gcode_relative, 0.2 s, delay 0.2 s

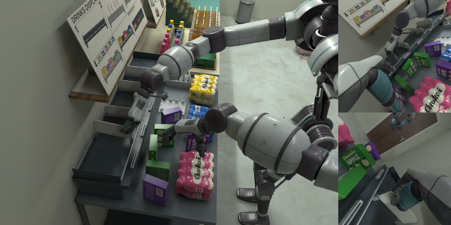R 836 275 216, 49 14 -86, -4 99 15, 0, tips 21 48 153, 29 66 154, 5 67 154. L 562 407 308, 0 2 -100, -94 35 0, 119, tips 21 14 152, 30 -130 154, 6 -130 154. Base. Camera 562 1095 1089, 8 -74 -67, -99 -15 5

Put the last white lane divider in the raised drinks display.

T1 G91 G1 X-2.2 Y-0.3 Z-7.1 A0.2 B0.6 C0.0 S0.0
